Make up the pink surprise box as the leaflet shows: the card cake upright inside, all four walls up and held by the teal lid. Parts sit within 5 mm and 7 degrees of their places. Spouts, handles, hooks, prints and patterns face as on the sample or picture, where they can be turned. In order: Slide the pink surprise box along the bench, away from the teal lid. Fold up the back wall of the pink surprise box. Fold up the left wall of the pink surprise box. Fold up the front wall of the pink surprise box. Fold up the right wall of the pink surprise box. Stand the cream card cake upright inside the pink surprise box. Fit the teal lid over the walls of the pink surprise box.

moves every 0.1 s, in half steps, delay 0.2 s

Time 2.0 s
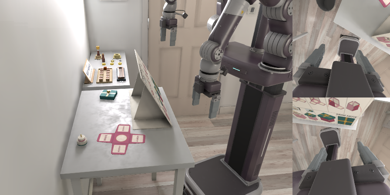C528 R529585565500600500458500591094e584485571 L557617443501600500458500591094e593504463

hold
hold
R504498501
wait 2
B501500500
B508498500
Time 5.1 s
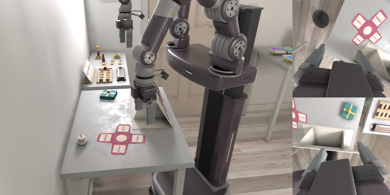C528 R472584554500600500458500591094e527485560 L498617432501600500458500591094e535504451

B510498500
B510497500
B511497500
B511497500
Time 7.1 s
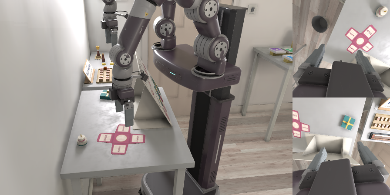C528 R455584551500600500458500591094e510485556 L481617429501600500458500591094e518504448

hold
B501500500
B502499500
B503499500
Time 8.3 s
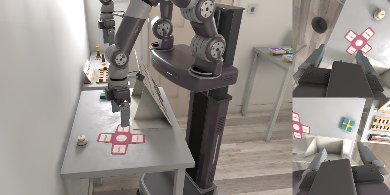C528 R451584550500600500458500591094e506485555 L478617428501600500458500591094e514504447

B505499500
B505499500
B505499500
B499500500
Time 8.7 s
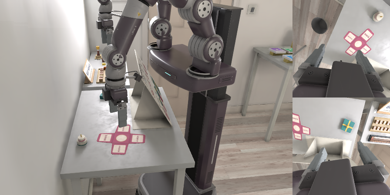C528 R449584550500600500458500591094e504485555 L476617428501600500459500591094e511504447

hold
hold
hold
hold
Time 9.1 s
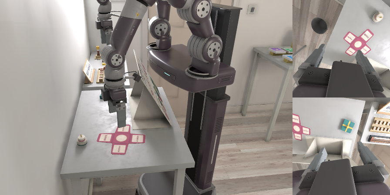C528 R450584550500600500458500591094e505485555 L476617428501600500459500591094e512503447

hold
hold
hold
hold
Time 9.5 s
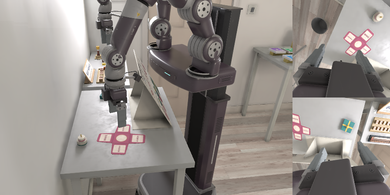C528 R449584550500600500458500591094e504485555 L475617428501600500459500591094e512504447

hold
hold
hold
hold
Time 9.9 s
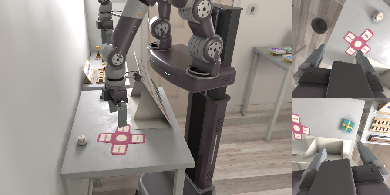C528 R449584550500600500458500591094e504485555 L476617428501600500459500591094e512504447

hold
hold
hold
B498500500
B496501500
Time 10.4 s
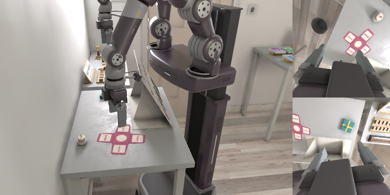C528 R450584550500600500458500591094e504485555 L476617428501600500459500591094e512504447

B495501500
B496501500
B501500500
R500490500e498490499 L500490500e498490499
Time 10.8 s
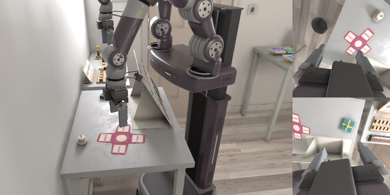C528 R451584551500600500458500591094e506485556 L477617428501600500459500591094e513504447

R496476499e500474500 L496474499e500474500
R498464499e498464499 L498464499e500464500
R506464502e498464499 L506464502e498466499
R507474503e498476499 L507476503e498478499
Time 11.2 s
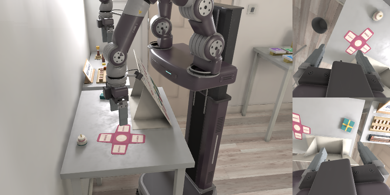C528 R450580550500600500458500591094e505480555 L476613428501600500459500591094e513499447

L502490501
hold
hold
hold
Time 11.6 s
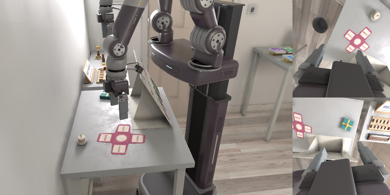C528 R451577550500600500458500591094e505477555 L477610428501600500459500591094e513496447

hold
L499512513500504500488
L492530527500510500500
L483548540500516500500
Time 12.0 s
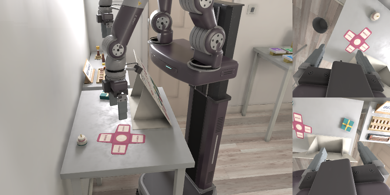C528 R451577550500600500458500591094e505477555 L476611429501600500459500591082e512497447

L479558550499520502500
L476566557499522502500
L477572562501524503500
L474574563501524503500
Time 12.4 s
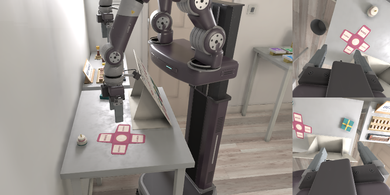C528 R450577550500600500458500591094e505477555 L472621437501600500470501595082e503505451

L474574563499524502500
L475572561499524502500
L477566555501522503500
L480554546501518503500
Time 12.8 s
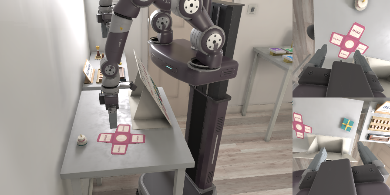C528 R451577550500600500458500591094e505477555 L467637450501600499488501599082e493518458

L485544539501516503500
L489534530502512501500
L494524521502508501500
L498512510
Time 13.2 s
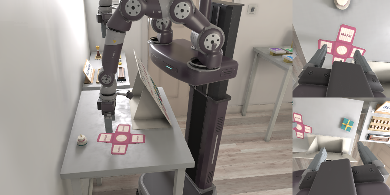C528 R451577550500600500458500591094e505477555 L462649460500600500501500600082e488527463

hold
hold
hold
hold
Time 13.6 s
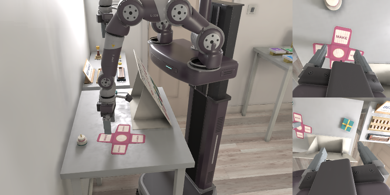C528 R451577551500600500458500591094e505477555 L461651462500600500503500600082e487529464

hold
L503496499
hold
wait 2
L500520500
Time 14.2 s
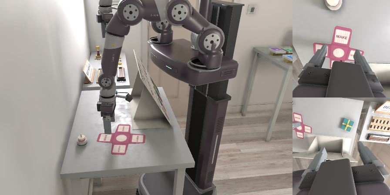C528 R451577550500600500458500591094e505477555 L462651461500600500503500600082e487529464

L498542499
L498554499
L499554497
L499544497
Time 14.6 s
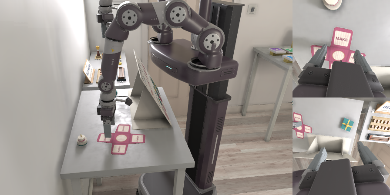C528 R451577550500600500458500591094e505477555 L461659461500600500503500600082e485536464

L501528498
L502512501
L502502501
hold
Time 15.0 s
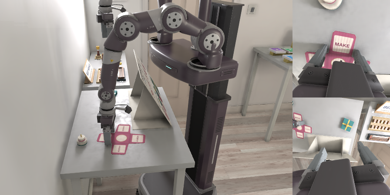C528 R451577551500600500458500591094e505477555 L461665461500600500503500600082e484542463

hold
hold
L502502501500500500497
hold
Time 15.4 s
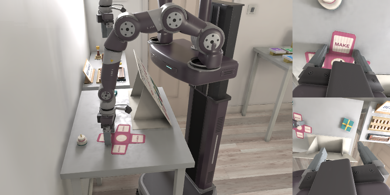C528 R451577551500600500458500591094e505477555 L461665461500600500503500600082e484542464

L503502499499500502497
hold
L503502499500500500497
hold
